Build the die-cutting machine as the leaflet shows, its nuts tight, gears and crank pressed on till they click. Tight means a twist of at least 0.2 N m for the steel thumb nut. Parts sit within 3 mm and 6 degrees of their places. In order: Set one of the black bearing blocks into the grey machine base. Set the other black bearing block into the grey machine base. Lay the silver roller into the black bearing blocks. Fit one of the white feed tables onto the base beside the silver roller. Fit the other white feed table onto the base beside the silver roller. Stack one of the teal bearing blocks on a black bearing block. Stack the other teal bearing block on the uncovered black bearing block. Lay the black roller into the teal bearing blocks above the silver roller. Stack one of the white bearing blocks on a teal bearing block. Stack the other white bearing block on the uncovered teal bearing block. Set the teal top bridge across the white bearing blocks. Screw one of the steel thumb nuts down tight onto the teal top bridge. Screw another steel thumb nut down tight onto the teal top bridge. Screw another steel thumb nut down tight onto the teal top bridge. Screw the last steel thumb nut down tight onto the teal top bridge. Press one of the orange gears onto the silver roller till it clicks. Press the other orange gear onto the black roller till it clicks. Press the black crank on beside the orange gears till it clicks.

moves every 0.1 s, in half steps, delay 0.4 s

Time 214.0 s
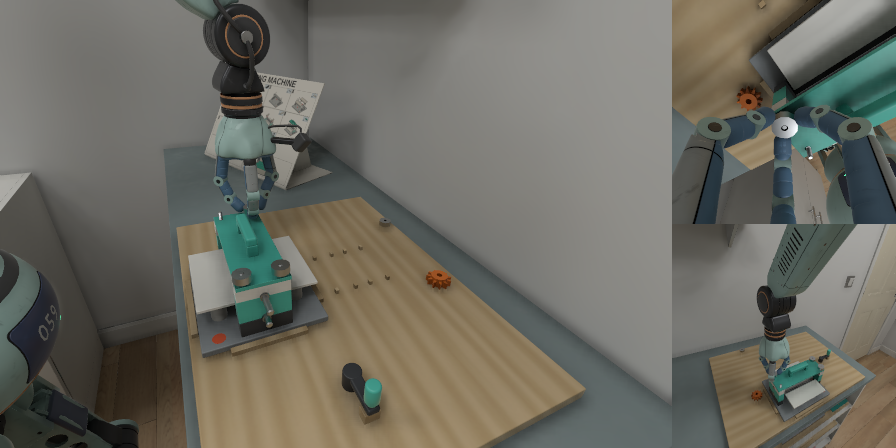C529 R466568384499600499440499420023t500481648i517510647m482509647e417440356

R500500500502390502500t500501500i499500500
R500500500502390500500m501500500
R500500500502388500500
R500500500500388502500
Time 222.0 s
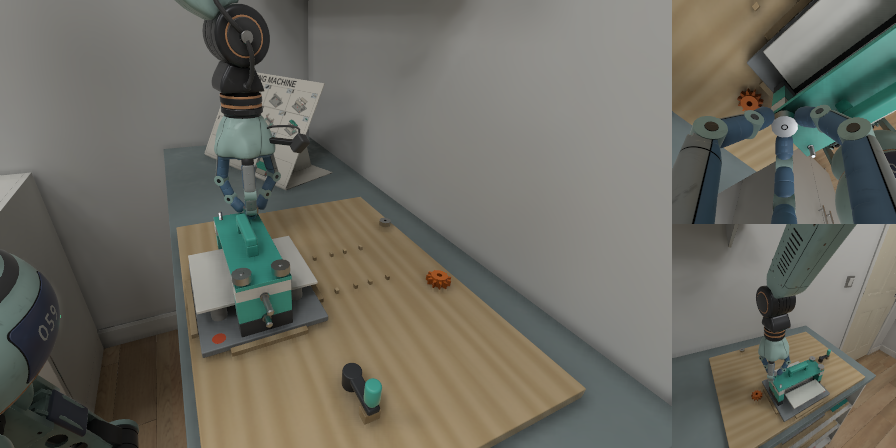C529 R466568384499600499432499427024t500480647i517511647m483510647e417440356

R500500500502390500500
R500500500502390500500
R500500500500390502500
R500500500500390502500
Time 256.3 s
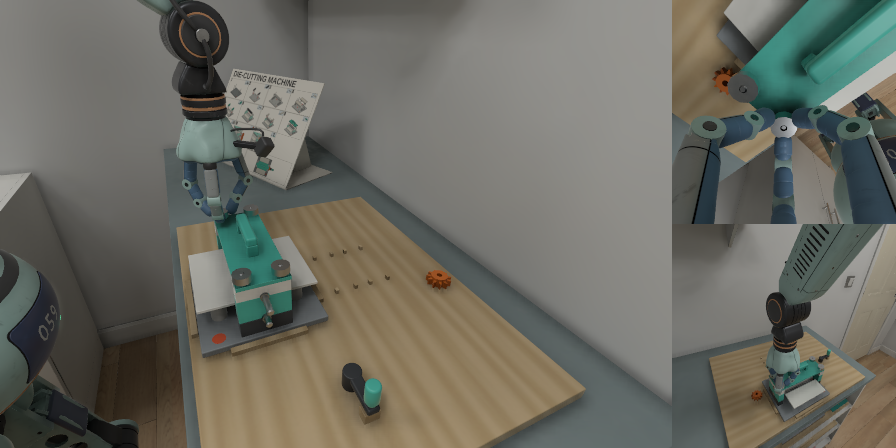C529 R455568378500600499427500432020t500481645i515508645m483508646e410436352

R500500500500392500500i501501500m499501500
R500500500498390500500t500499501i502501501
R500500500498388500500t500498501m498501500
R500500500500390502500i502501501
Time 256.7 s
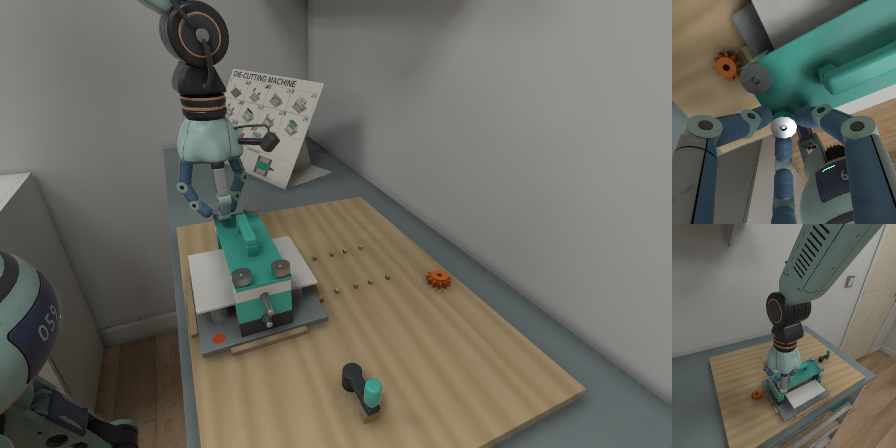C529 R455568378500600500456500410026t500479645i518510645m482510646e410436352

R500500500500390502500
R500500500500390500500
R500500500500388500500
R500500500500390502500
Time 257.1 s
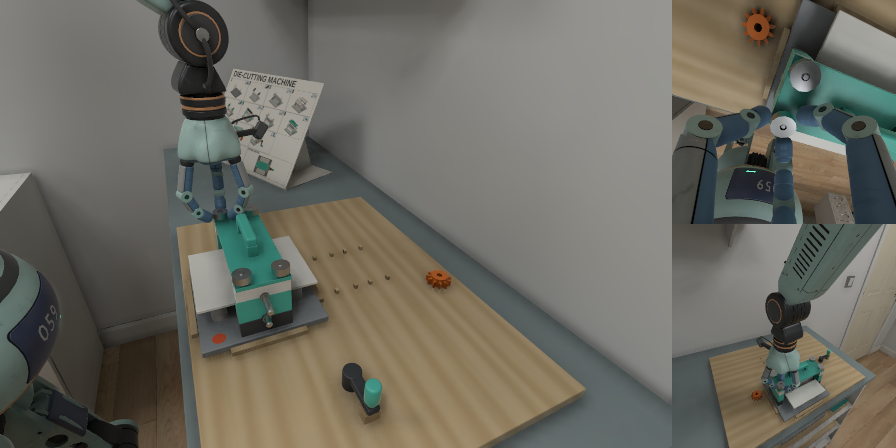C529 R455568378501600499536499407029t500478646i519511646m480511646e410436352

R500500500500392502500
R500500500500390500500
R500500500500390500500
R500500500500388500500
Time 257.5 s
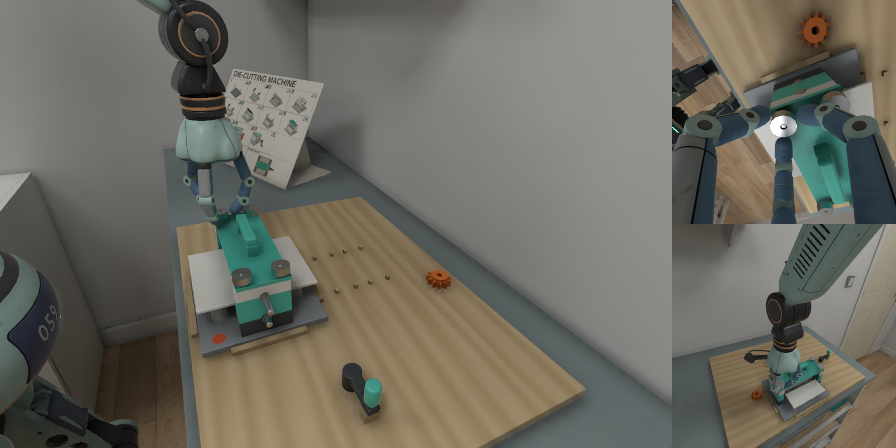C529 R455568378500600499593499462030t500477646i520511646m480511646e410436352

R502500500498390500500
R500500500498392500500
R500500500500390502500
R500500500500390502500
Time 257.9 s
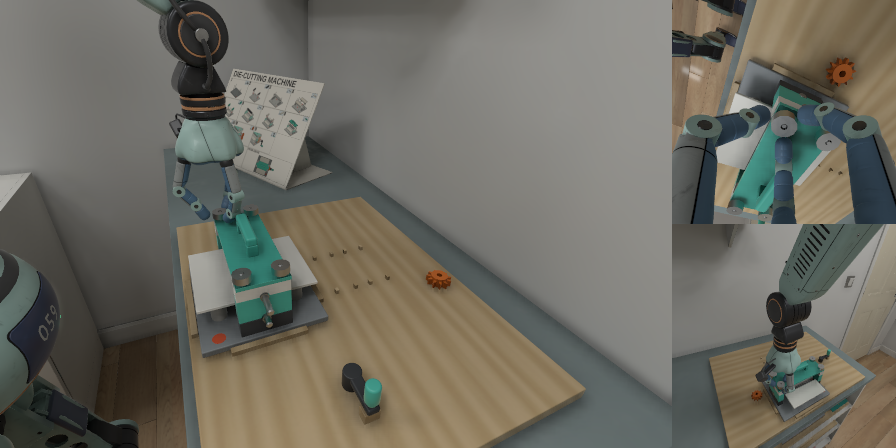C529 R455568378500600500594500533030t500477646i520512646m480511646e410436352

R500500500500390500500
R500500500500388500500
R500500500500390500500
R500500500498388500500
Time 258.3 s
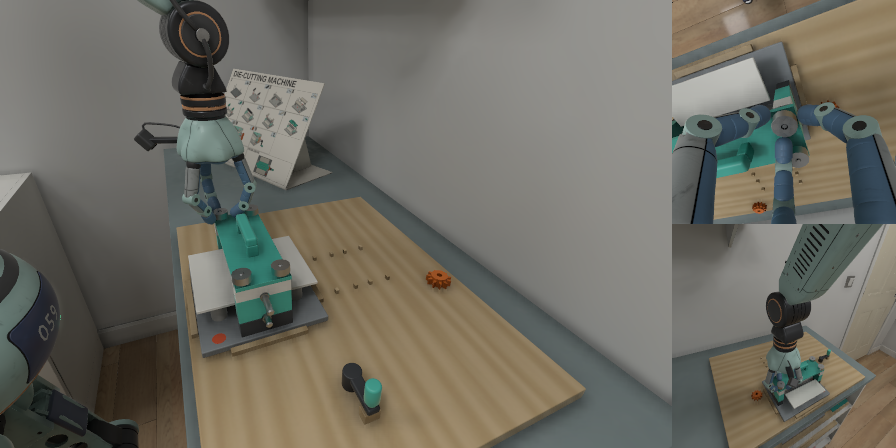C529 R455568378500600500531500595030t500477646i520512646m480511646e410436352

R500500500498390500500
R500500500500392500500
R500500500500390500500
R500500500500392500500
